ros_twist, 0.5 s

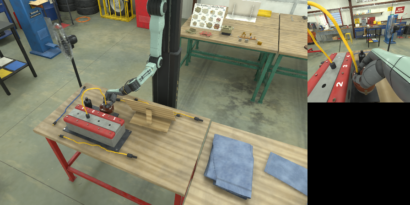R 574 -188 154, 61 -25 -75, -31 -95 7, 2, tips 23 41 148, 23 71 150, 8 54 76, -13 52 68. Base. Camera 1439 591 1186, -67 -31 -67, -41 91 -2

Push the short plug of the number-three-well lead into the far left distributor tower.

twist: {linear: {x: 0.001, y: -0.002, z: 0.015}, angular: {x: 0.10, y: -0.04, z: 0.00}}
gripper: {position: 0.000}
thumb: {thumb_x: 0.000, thumb_y: 0.000, thumb_z: 0.000}
index: {index_x: 0.000, index_y: 0.000, index_z: 0.000}
middle: {middle_x: 0.000, middle_y: 0.000, middle_z: 0.000}
ring: {ring_x: 0.000, ring_y: 0.000, ring_z: 0.000}
cmd_vel: {linear: {x: 0.000, y: 0.000}, angular: {z: 0.000}}
